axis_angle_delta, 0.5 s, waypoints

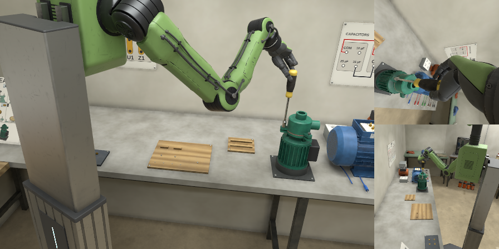R 609 -390 384, 4 -62 -78, 98 19 -10, 34, tips 15 22 124, 23 71 125, 7 71 125, -10 41 66. Base. Camera -530 -760 767, 72 52 -46, 60 -80 2

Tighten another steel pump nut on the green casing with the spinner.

position: 0.0 0.0 0.0; rotation: 0.62 0.12 -0.77 4.2; gripper: 1.5; thumb: 0.1 1.0 -0.2; index: 0.0 -0.6 -0.1; middle: -0.1 -0.5 -0.1; ring: 0.0 0.0 0.0
base: 0.0 0.0 0.0
